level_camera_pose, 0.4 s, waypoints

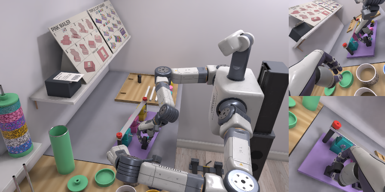R 12 801 925, -3 100 -1, -91 -3 41, 13, tips 14 31 124, 24 58 126, 7 60 125, -10 43 56, -22 42 51. L -79 689 662, -11 94 32, 31 34 -89, 5, tips 15 -37 124, 24 -57 125, 6 -56 126, -10 -40 66, -22 -39 60. Base. Camera 861, 1 50 87, 100 -1 0
R503700481497600499409497541013t500500500i500500500m500500500r500500500l500500500 L480672415489594532531534411005t500500500i500500500m500500500r500500500l500500500 B500500500

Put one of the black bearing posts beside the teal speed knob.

R503700481497600499409497541018t500496500i499503500m500503500
